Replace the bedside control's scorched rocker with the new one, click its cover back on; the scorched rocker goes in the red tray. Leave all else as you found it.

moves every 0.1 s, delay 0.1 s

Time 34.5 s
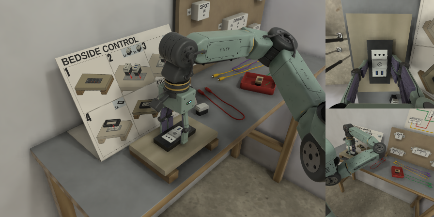C534 R504623400500600501429499571055e580579446

R500505499
R500505499500500500500
R500505500
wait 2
R500502500
R500500500
R500499500
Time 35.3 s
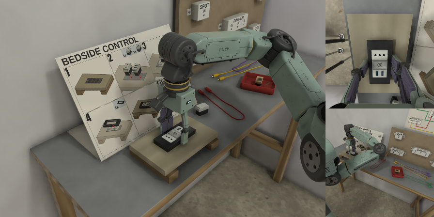C534 R504623400500600500429500571055e580580446

hold
hold
R500499500500500500517
hold
hold
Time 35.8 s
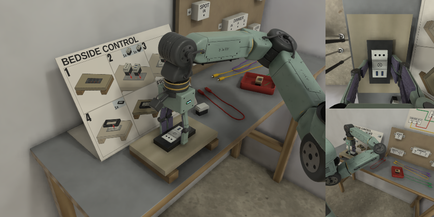C534 R504623400500600500429500571062e580580446

hold
hold
hold
R500494500
R500483500
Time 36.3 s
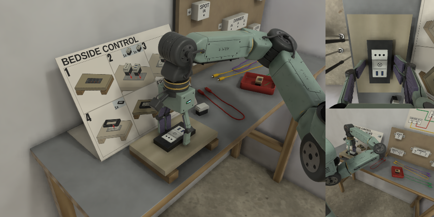C534 R504623400500600500429500571072e580580446

R500469500
R499459500
R500459500
R500465500
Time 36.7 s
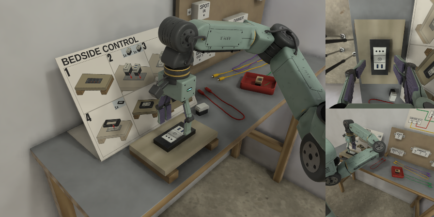C534 R504612400500600500429500571072e579575444

R500478500
hold
hold
hold
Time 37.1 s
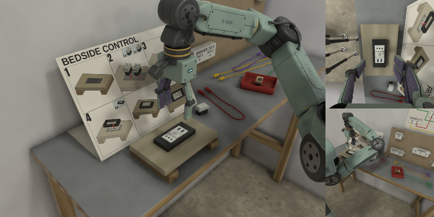C534 R504602400500600500429500571072e579570442

R500500500
hold
hold
hold
